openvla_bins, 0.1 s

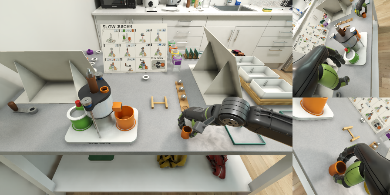R 164 130 578, -3 76 65, -50 -58 64, 32, tips 15 23 125, 24 70 125, 6 71 125, -10 40 66, -22 39 60. L -413 -29 350, 0 75 66, -82 38 -43, 33, tips 15 -23 125, 24 -71 125, 7 -71 125, -10 -40 66, -21 -40 59. Base. Head 0 41. Camera 1338, 0 -75 -66

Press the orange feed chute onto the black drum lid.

128 128 128 128 128 128 40 128 133 127 128 126 127 128 126 127 128 128 127 128 128 127 128 128 128 128 128 128 88 128 128 128 128 128 128 128 128 128 128 128 128 128 128 128 128 128 128 128 128
